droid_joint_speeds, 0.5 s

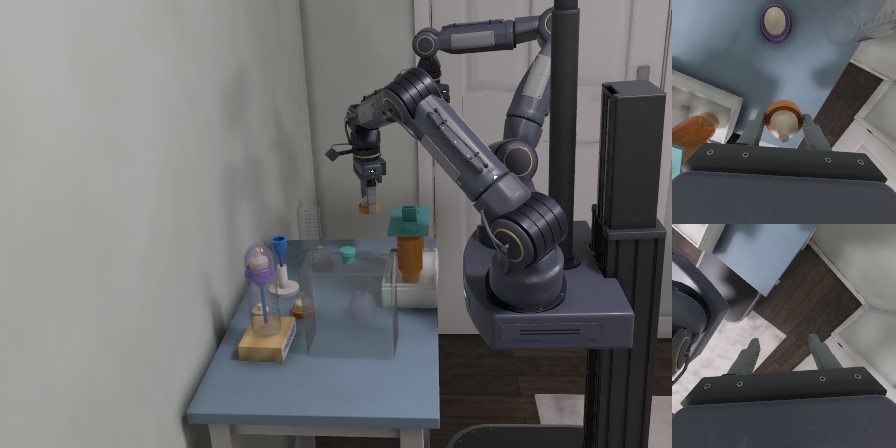R joints -17 -23 -25 111 -29 87 -51, 278 -380 1080, 0 0 -100, 71 -71 0, 70. L joints -44 59 14 69 -26 70 84, 427 -201 940, 0 -1 -100, 32 -95 1, 52. Torso joints 487. Base. Camera 249 1444 1571, 15 -91 -38, -99 -13 -7

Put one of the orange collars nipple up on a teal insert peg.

[0.00, 0.00, 0.00, 0.00, 0.00, 0.00, 0.00, 0.36, -0.04, -0.67, -0.03, 0.68, 0.15, -0.01, 0.74, 0.61, 0.001, 0.000, 0.000, 0.000]
